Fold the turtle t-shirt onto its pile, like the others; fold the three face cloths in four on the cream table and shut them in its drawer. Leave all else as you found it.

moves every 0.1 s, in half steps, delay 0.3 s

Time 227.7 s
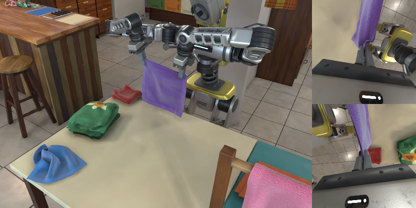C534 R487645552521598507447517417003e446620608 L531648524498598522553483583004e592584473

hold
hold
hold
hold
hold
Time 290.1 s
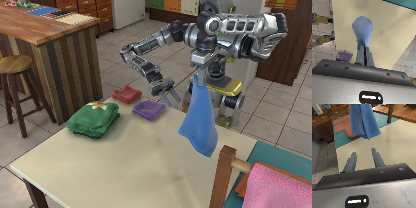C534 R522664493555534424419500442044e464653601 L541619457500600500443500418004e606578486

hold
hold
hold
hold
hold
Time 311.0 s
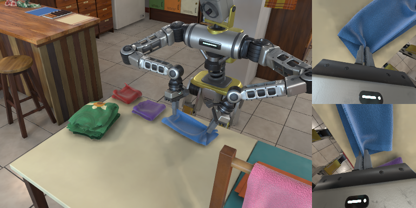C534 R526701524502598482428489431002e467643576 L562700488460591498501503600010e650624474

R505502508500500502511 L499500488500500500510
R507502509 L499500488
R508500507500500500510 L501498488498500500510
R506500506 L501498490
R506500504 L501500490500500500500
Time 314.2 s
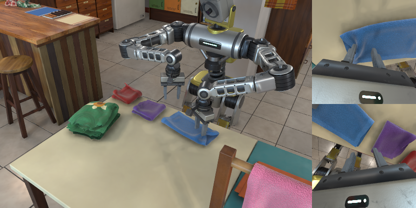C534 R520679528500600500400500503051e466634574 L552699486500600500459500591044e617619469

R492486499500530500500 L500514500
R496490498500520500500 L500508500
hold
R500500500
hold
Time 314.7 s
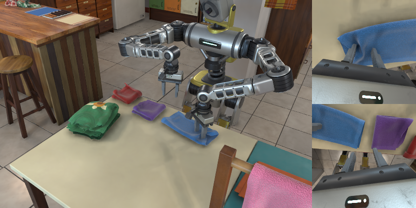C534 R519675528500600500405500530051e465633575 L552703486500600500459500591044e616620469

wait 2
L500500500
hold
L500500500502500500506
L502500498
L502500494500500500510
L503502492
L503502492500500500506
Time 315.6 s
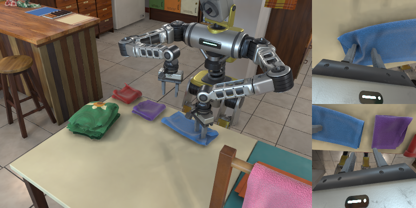C534 R519675528500600500405500531051e465633575 L552702486500600500459500591050e617620469

L504502494
L504502494500500500506
L502502494
L502502494500500500507
L502500494
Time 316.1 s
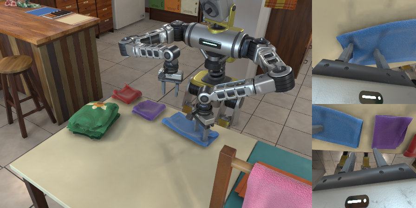C534 R519675528500600500405500531051e465633575 L553703484500600500459500591068e618620469

L503502492500500500506
L503502492
L502502494
L502500496
hold
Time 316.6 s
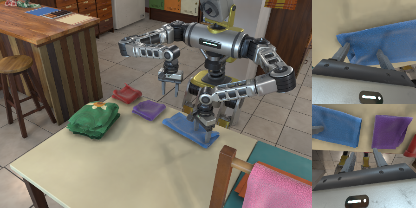C534 R519675528500600500405500531051e465633575 L554703483500600500459500591081e619620469

hold
L500502500
R498500502 L500500500
R487498511500502500500 L500490500
R477494520500506500500 L500480500
R472492526500508500500 L500474500
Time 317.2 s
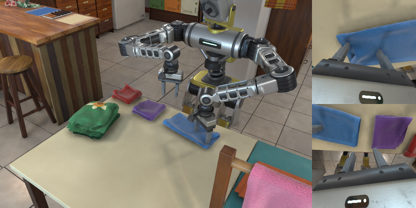C534 R519675528500600500405500531051e465632575 L554703482500600500459500591081e619620469

R472492526500508500500 L500472500
R472494526500506502500 L500474500
R470494528500506502500 L500476500500498500471
R457494539500508500500 L504482496502492502500
R442496552500508500500 L510488495504486502500
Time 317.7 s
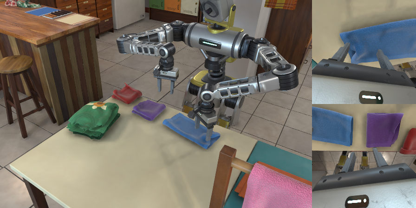C534 R512674534500600500407500536051e461632585 L554697482500600500459500591081e621617469

R434496558500508500500 L512492495504482502500
R434496560502508500500 L512492495502482502500
R436496560502508500500 L513492493504484502500
R436496558500506500500 L513492493504482502500
R436496558500506500500 L513492493504482502500
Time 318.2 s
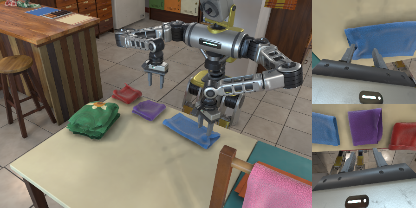C534 R498672547500600500410500543051e457630608 L556693481498600502449497586052e626616469

R436498558502508500500 L513492493504484502500
R436496558502508500500 L513492493504484502500
R434496558500508500500 L513492493504482502500
R436496558500508502500 L512492495504482504500
R440496554500506502500 L510492495502484502500
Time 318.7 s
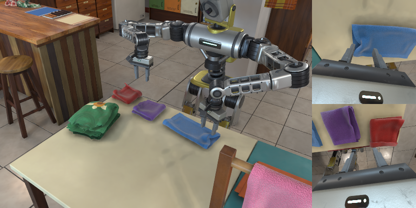C534 R480671563500600500413500549051e462626634 L560691479495600505436493576052e632616470

R464498534500504500500 L506496496502490500500
R487500511
hold
hold
L498516496
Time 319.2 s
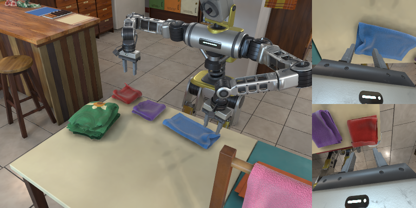C534 R466670576500600500416500554051e468622648 L562689478492599507426490567052e636616470

L497534492
L495540490500502500500
L495538490
L496534496e492508497
L498530500e492506499
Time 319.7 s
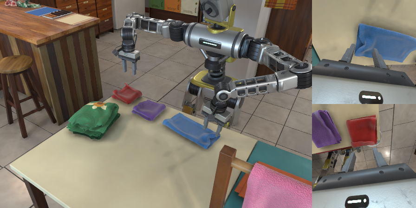C534 R466670576500600500416500554051e468622648 L562694476493599507427490567052e634619470

Re500506500 L500526500
L500524500
L500516500
hold
hold
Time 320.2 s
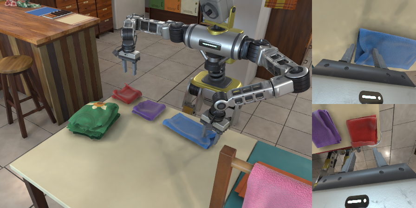C534 R466670576500600500416500554051e468622647 L561702475492599507427490568052e632621469

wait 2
L500504500
hold
L500504500
L500504500
L500506500498500500495
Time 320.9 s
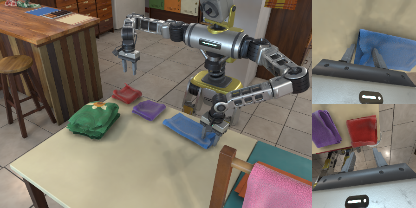C534 R466670576500600500416500554051e468623648 L561704475492599507427489568052e632621469

hold
L498506502500500500496
L496506504
L496504504500500500496
L496506504
L498506504500500500496
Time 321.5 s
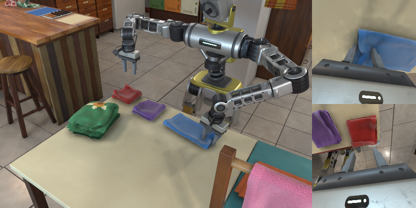C534 R466670576500600500416500554051e468623648 L561704476492599507427490567043e631621469

L496504504
L498506504500500498496
L496506504
L498506504500500500496
L498506506
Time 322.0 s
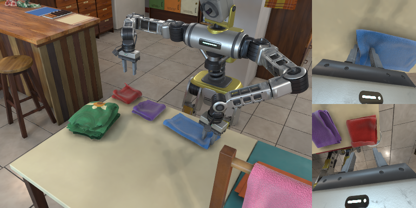C534 R466670576500600500416500554051e468623648 L560704477492599507427489567031e630622469

L498506504500500498497
L498506504
L498506504500500500495
L496506506
L498506504500500498497
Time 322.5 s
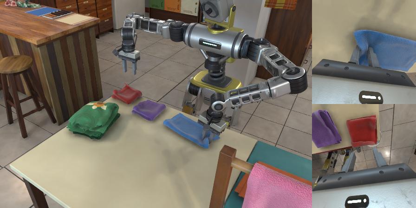C534 R466670576500600500416500554051e468623648 L559704477492599507427490567023e629622469

L498506506
L498506504500502500495
L498506504
L498506504500500500494
L496506506500500498494
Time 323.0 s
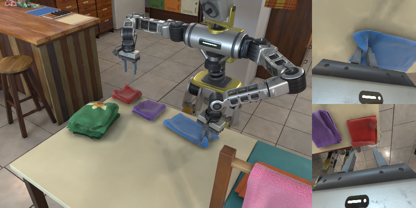C534 R466670576500600500416500554051e468623648 L558704478492599507427489567012e628622469

L496506506
hold
hold
hold
hold
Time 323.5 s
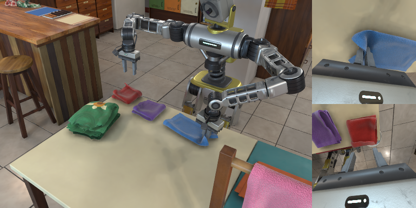C534 R466670576500600500416500554051e468623648 L557704479492599507427490568007e627622469

hold
L500506502
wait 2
L496490506498500498500
L493480510
L491476511498500496500
L493472512496500496500
L493472510496500496500
L493472510496500496500
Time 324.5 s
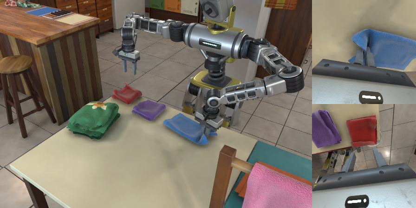C534 R466670576500600500416500554051e468623648 L556700481495600505427492568007e625620469

L487472515496500496500
L483476519494500494500
L481476519495500492500
L481476517494500494500
L483476517492502493500
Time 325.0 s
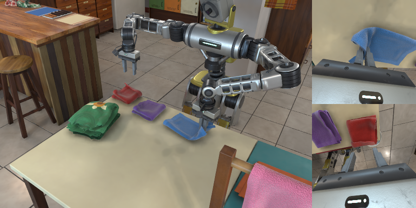C534 R466670576500600500416500554051e468623648 L553693485499600501427499568007e620615469

L483476519493502491500
L478482523493502491500
L476490524493502491500
L474492524493500491500
L474492524493500491500
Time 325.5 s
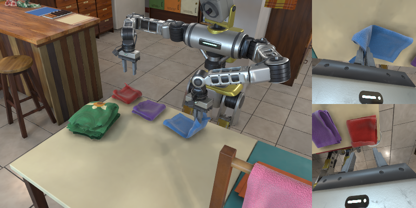C534 R466670576500600500416500554051e468623647 L547686490506600494428508569006e609611471

L476492524493502491500
L476494524493502491500e448486520
L476502524491502491500
L478510523491500491500
L479512521493500491500
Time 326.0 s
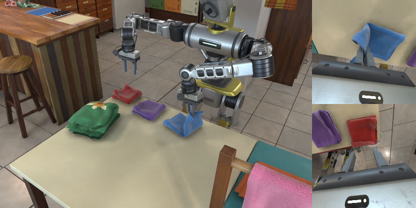C534 R466670576500600500416500554051e468623647 L541684497514598487430519568006e595608475

L478512523493502491500
L478512523491502491500
L479512521490500493500
L481514517493500491500
L485514515491502491500
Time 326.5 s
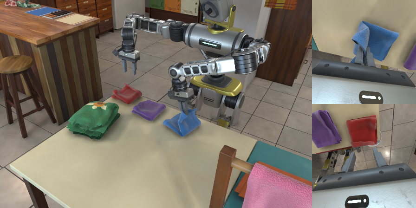C534 R466670576500600500416500554051e468623647 L534687503522595479432531567006e581609482

L487514515491502491500
L487514513491502491500
L487516513491500491500
L487516513491500491500
L487514513493502491500
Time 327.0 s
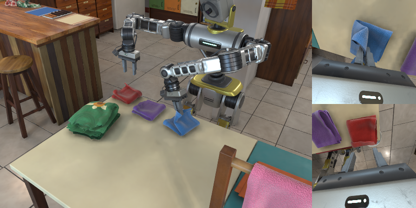C534 R466670576500600500416500554051e468623648 L530691508529591471436541565006e571612490

L489514511493502491500
L491516509493500491500
L491516509492500493500
L491514509490500493500
L491512507492502493500
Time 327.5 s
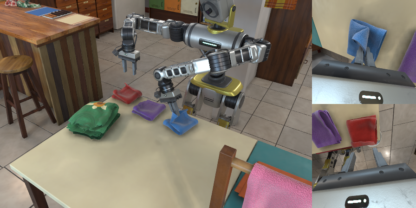C534 R466670576500600500416500554051e468623648 L527695511536586464440551561006e563617498

L494508506496502496500
L498502502498500498500
hold
hold
L506500494
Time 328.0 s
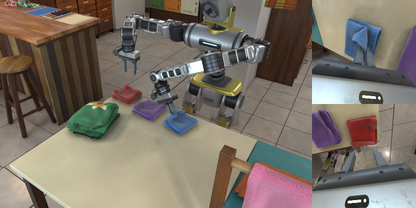C534 R466670576500600500416500554051e468623648 L525698513540582459443557559006e559620503

L513500489
L509500491
hold
hold
L502498496500500500509
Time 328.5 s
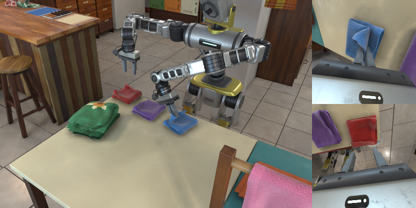C534 R466670576500600500416500554051e468623648 L527698511540582459443557559006e560620501

L506496494500500500518
L506494494
L506494494500500500509
L506494494
L504494494500500500508
L504494494
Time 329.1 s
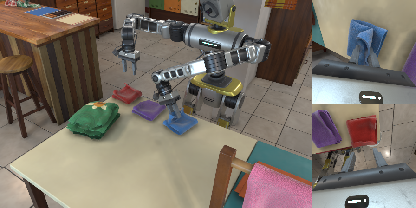C534 R466670576500600500416500554051e468623648 L528697510540582459443557559033e561618500

L506496494
L504498496
hold
hold
hold
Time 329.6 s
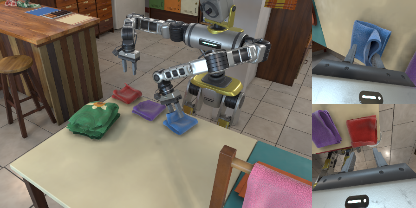C534 R466670576500600500416500554051e468623648 L529696508540582459443557559041e562617498

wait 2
L491498507502498502500
L483498517504498504500
L481498521506498504500
L483498521506498504500
L483498517504498504500
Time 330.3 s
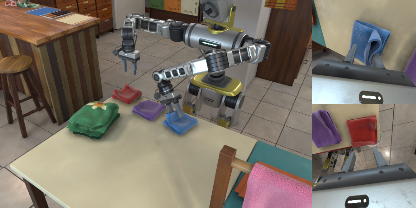C534 R466670576500600500416500554051e468623648 L527695510539583461441555559041e562617499

L481498519506500506500
L476494522509500509500
L474490524511500511500
L472488524511500513500
L476484522513500515500
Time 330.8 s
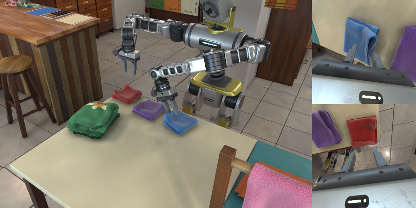C534 R466670576500600500416500554051e468623648 L522694516535588467438548562041e560618501

L497468510517506515500
L518452495519512515500
L527444490519514517500
L529442488519516517500
L529442488519516515500
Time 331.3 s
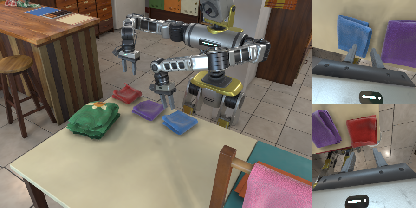C534 R466670576500600500416500554051e468623648 L520687519521595479435530570041e566613494

L527448490519514513500
L516468495511508509500
hold
hold
hold
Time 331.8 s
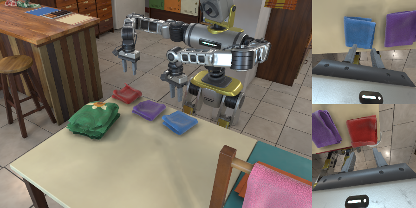C534 R466670576500600500416500554051e468623648 L526673517505600493442509581041e583606482

hold
hold
R500504504500486500500 L507496488497506510500
R497506508500470500500 L514492477492512522500
R497506508500466500500 L516490473492514526500
R497508510500466500500 L516490475492514526500
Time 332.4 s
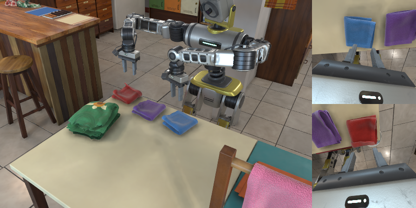C534 R466671576500600500413500550051e468622648 L527673516502600492444508582041e585606481

R495508510500466500500 L516490477492514526500
R497508508500466500500 L516490477490514525500
R497508508500468500500 L516488475490514525500
R497508510500468500500 L516488475492514524500
R497506510500466500500 L516488477492514524500
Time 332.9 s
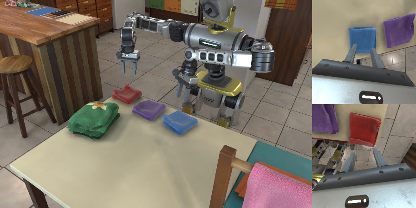C534 R465673578500600500402500519051e470622650 L531670509476596485454502589041e601604474

R497506508500466500500 L518490477492514526500e571508491
R495508508500468502500 L518490477492514526500
R497508510500468502500 L516488477492514526504
R497510508500466500500 L514490475492512524500
R498512506500468500500 L514492475494512526500
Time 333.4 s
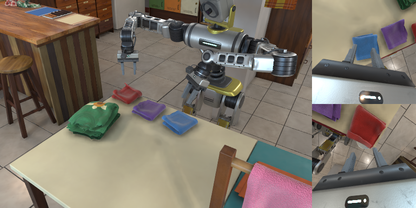C534 R464675581500600500401500487051e472621653 L536666502451586483467500594041e620606470

R496514506500468500500 L512492473496510526500
R498512506500468500500 L512492473496510526500
R498512506500468500500 L512494473494512526500
R498514506500468500500 L514494473494510526500
R498514506502468500500 L514492475496510526500
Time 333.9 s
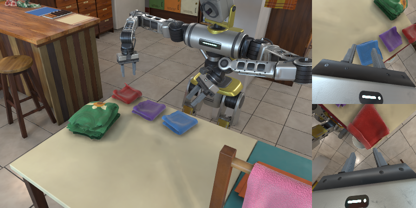C534 R464678583500600500410500457051e473620654 L539664495430570485477498597045e642615472

R495512508502468500500 L514492475496512526500
R498512506500468500500 L514492473494510526500
R498512506500470500500 L516492473494510526500
R497512508500470500500 L516492473496512526500
R496512506500470500500 L514492475496510526500
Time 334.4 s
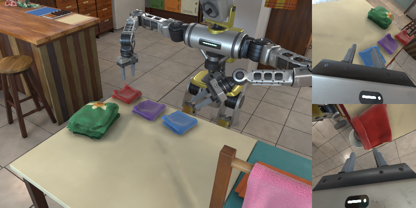C534 R463682584500600500428500431051e474619655 L543662488414550491488499599045e660622479

R498508502500482500500 L509494487497506516500
R500504500500494500500
hold
hold
R501508492
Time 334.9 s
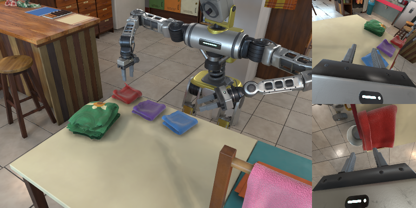C534 R462684586500600500443500418051e474619656 L546660483406535496496500600045e668624485

R499518486 L500500500
R497522482
R497522484
R499526490
R500530496
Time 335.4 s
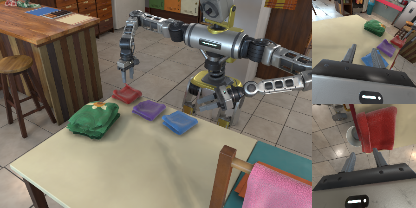C534 R462687583500600500443500418051e472621653 L546660483406535496496500600045e668624485

R500532500
R500530500
R500518500
hold
hold
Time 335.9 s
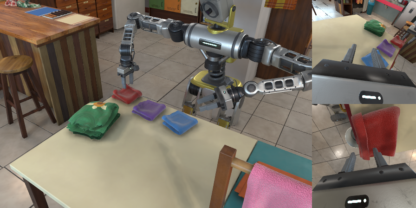C534 R462696582500600500443500418051e470622651 L546660483406535496496500600045e668624485

hold
R500500502498500500490
R502500502498500500482
hold
R502500502500500500492
R502500504
